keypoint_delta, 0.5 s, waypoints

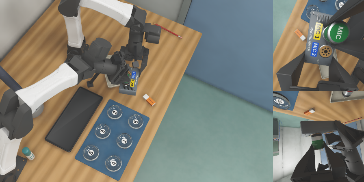R 48 966 576, 83 51 23, -32 9 94, 31. L 70 1021 628, -2 94 -33, -99 3 15, 70. Camera 1147, 8 88 47, 100 -9 0

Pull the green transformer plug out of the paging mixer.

R497503503504491501508492492 L504501499502497502482502503
